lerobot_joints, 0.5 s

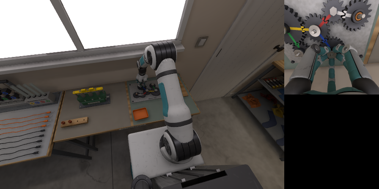R joints -3 51 89 0 39 -25, 657 35 47, 2 0 -100, 87 49 2, 23, tips 0 -18 146, 18 -6 146, 12 16 146, -12 17 146, -19 -6 147. Torso joints 772. Base. Head -12 56. Camera 13 173 854, 54 -12 -83, -21 -98 0
{"j1.pos": -3.4, "j2.pos": 50.7, "j3.pos": 88.6, "j4.pos": -0.4, "j5.pos": 39.4, "j6.pos": -25.3, "grip.pos": 15, "thumb_x.pos": 0.0, "thumb_y.pos": -18.5, "thumb_z.pos": 146.2, "index_x.pos": 17.6, "index_y.pos": -5.8, "index_z.pos": 146.2, "middle_x.pos": 11.9, "middle_y.pos": 16.2, "middle_z.pos": 146.3, "ring_x.pos": -12.0, "ring_y.pos": 16.8, "ring_z.pos": 145.9, "little_x.pos": -18.7, "little_y.pos": -5.6, "little_z.pos": 146.7, "t1.pos": 772.1, "forward.pos": 0.0, "left.pos": 0.0, "turn_left.pos": 0.0, "pan.pos": -11.9, "tilt.pos": 56.0}

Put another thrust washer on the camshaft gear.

{"j1.pos": -3.3, "j2.pos": 52.5, "j3.pos": 86.9, "j4.pos": 0.0, "j5.pos": 40.4, "j6.pos": -25.7, "grip.pos": 5, "thumb_x.pos": 0.0, "thumb_y.pos": -11.0, "thumb_z.pos": 142.1, "index_x.pos": 8.6, "index_y.pos": -3.8, "index_z.pos": 142.2, "middle_x.pos": 4.9, "middle_y.pos": 8.7, "middle_z.pos": 141.8, "ring_x.pos": -5.5, "ring_y.pos": 8.9, "ring_z.pos": 140.7, "little_x.pos": -7.6, "little_y.pos": -2.2, "little_z.pos": 141.1, "t1.pos": 772.1, "forward.pos": 0.0, "left.pos": 0.0, "turn_left.pos": 0.0, "pan.pos": -12.1, "tilt.pos": 56.1}
